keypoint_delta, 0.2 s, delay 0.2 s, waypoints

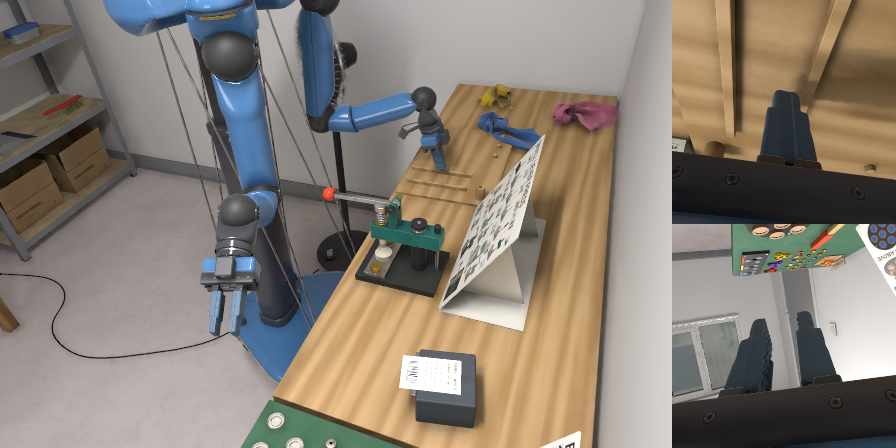R -257 670 593, -6 43 -90, 100 0 -7, 25. L 243 885 1389, 23 97 -10, 41 0 91, 0. Base. Camera 1717, -6 61 79, 100 10 0

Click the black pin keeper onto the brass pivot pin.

R501500501500499499500499499 L504517499501500506498500497
